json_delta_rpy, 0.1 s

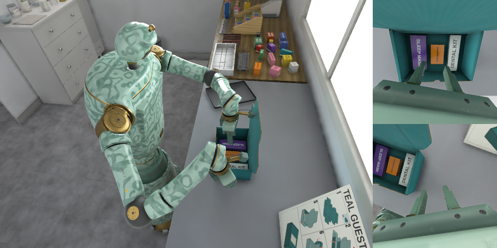R 516 -273 151, 26 20 -94, 58 -82 -1, 39. L 512 -43 130, 11 -4 -99, -14 -99 3, 44. Base. Camera 509 -737 927, -20 67 -72, 98 21 -7

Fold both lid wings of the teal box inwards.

{"right": {"position": {"x": 2.2, "y": -0.1, "z": 2.1}, "rotation": {"roll": 0.8, "pitch": -0.5, "yaw": 1.8}}, "left": {"position": {"x": -3.3, "y": 27.6, "z": 3.9}, "rotation": {"roll": -0.6, "pitch": -2.2, "yaw": -4.2}}}
